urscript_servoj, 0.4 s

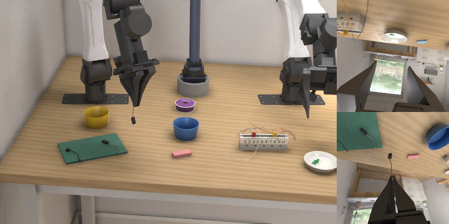R joints 23 -10 113 47 88 -5, 348 -177 138, 46 23 -86, -47 88 -2, 4. L joints -6 -38 153 5 77 -11, 356 299 108, 86 -14 -48, 19 98 5, 75. Camera 1589 -167 775, -88 5 -47, 4 100 3
servoj([0.3994, -0.1751, 1.9643, 0.8181, 1.5386, -0.0869]) # right
rq_move(242) # right
servoj([-0.1037, -0.6614, 2.6653, 0.0851, 1.3385, -0.1891]) # left
rq_move(0) # left

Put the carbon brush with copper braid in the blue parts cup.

servoj([0.6861, -0.1000, 1.9060, 0.8087, 1.6716, 0.1037]) # right
rq_move(255) # right
